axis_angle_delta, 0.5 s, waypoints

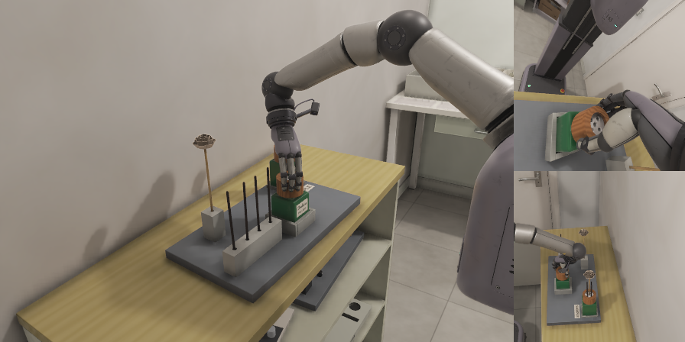R 504 -133 135, 0 0 -100, -70 72 0, 58, tips 12 4 105, 17 73 105, 3 74 105, -11 75 102. Base. Camera 40 543 548, 58 -69 -43, -78 -62 -5

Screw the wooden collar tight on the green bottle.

position: -0.1 0.1 0.0; rotation: 0.01 0.01 -1.00 18.6; gripper: 3.9; thumb: 0.1 1.4 -0.1; index: 0.0 -0.9 0.0; middle: 0.0 -0.5 0.0; ring: 0.0 -0.8 0.0
base: 0.0 0.0 0.0
